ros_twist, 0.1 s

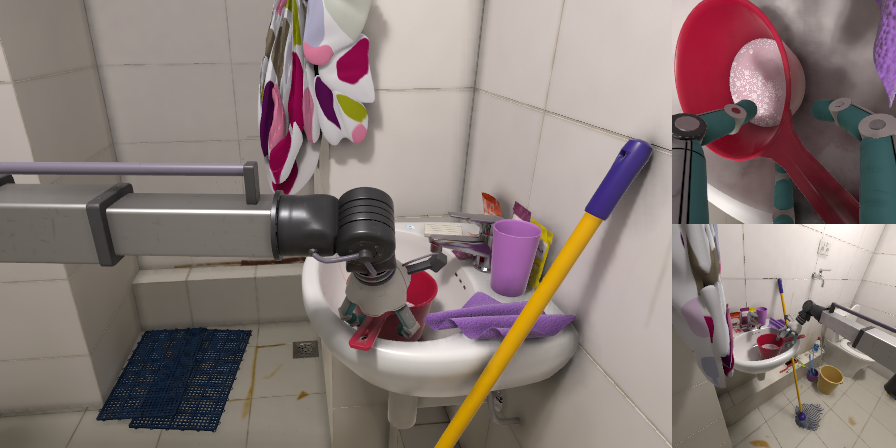R 621 -553 843, 49 19 -85, -80 -29 -53, 57, tips 0 -36 147, 32 18 146, -31 17 146. Camera 108 -881 1265, 70 59 -40, 64 -77 -1

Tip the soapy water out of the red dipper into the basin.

twist: {linear: {x: -0.003, y: -0.004, z: -0.002}, angular: {x: 0.00, y: 0.00, z: 0.00}}
gripper: {position: 0.056}
thumb: {thumb_x: 0.000, thumb_y: 0.010, thumb_z: -0.005}
index: {index_x: -0.013, index_y: -0.006, index_z: -0.005}
middle: {middle_x: 0.014, middle_y: -0.005, middle_z: -0.005}
